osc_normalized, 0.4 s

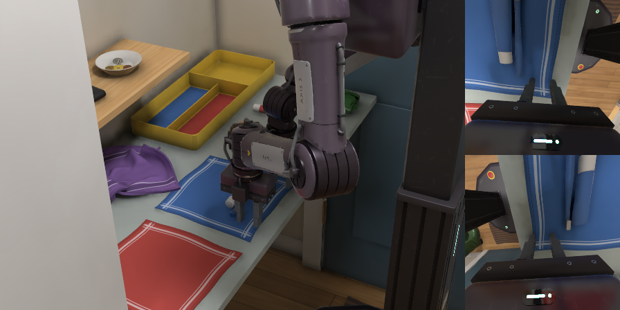R 250 -55 23, 0 0 -100, 100 0 0, 29. L 253 106 23, 0 0 -100, -100 0 0, 30. Base. Camera -323 1167 995, 42 -72 -55, -88 -48 -3

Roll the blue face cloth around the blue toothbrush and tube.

[0.011, -0.002, -0.061, 0.000, 0.000, 0.000, 0.47, 0.003, -0.001, -0.062, 0.000, 0.000, 0.000, 0.45, 0.000, 0.000, 0.000]
